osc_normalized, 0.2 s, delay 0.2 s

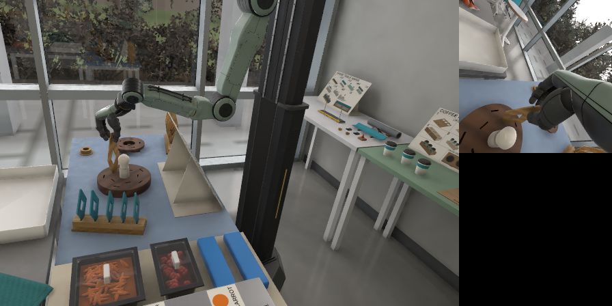R 563 -183 959, -12 -15 -98, 52 -85 7, 19, tips 19 37 148, 31 75 150, 8 75 150, -13 50 76. Base. Camera 815 974 1486, -52 -73 -44, -84 53 11

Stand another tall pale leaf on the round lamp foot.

[0.027, 0.022, 0.011, 0.000, 0.000, 0.000, 0.67, 0.000, 0.000, 0.000, 0.000, 0.000, 0.000, 0.000, 0.000, 0.000, 0.000, 0.000, 0.000, 0.000, 0.000, 0.000]
